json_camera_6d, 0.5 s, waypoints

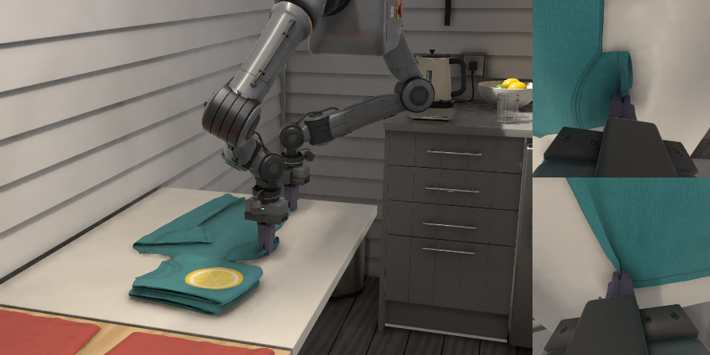R 73 83 2092, 0 96 27, -89 -12 43, 4. L 1 172 1768, 0 96 26, 90 11 -43, 4. Base. Camera 647, -1 -96 -26
{"right": {"position": [0.073, 0.083, 2.092], "rotation": [-0.451, 0.239, -0.860, -0.893, -0.120, 0.435], "gripper": 0.004}, "left": {"position": [0.001, 0.172, 1.768], "rotation": [0.444, -0.238, 0.864, 0.896, 0.113, -0.429], "gripper": 0.004}, "base": [0.000, 0.000, 0.000]}

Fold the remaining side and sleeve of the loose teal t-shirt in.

{"right": {"position": [0.073, 0.079, 2.091], "rotation": [-0.443, 0.240, -0.864, -0.896, -0.099, 0.433], "gripper": 0.002}, "left": {"position": [-0.001, 0.156, 1.765], "rotation": [0.443, -0.238, 0.864, 0.896, 0.093, -0.434], "gripper": 0.002}, "base": [0.000, 0.000, 0.000]}
